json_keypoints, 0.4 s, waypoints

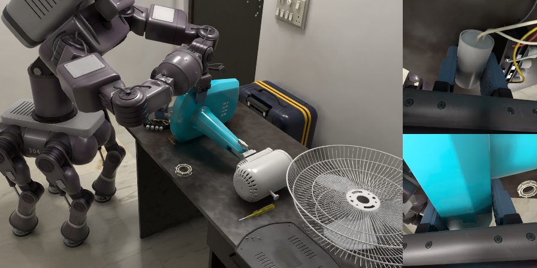R 695 -133 195, -9 8 -99, 78 -62 -12, 52. L 533 -26 28, -1 -1 -100, -5 -100 1, 31. Camera 998 -1502 893, -17 84 -52, 97 22 4
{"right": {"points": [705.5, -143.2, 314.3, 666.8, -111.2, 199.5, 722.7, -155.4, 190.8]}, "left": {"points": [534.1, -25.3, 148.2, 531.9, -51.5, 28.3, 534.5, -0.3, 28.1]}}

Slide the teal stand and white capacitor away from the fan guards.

{"right": {"points": [687.7, -97.2, 314.2, 652.8, -64.8, 199.3, 700.7, -108.5, 191.0]}, "left": {"points": [505.2, -15.0, 151.0, 509.5, -38.1, 31.1, 499.5, 6.3, 30.9]}}
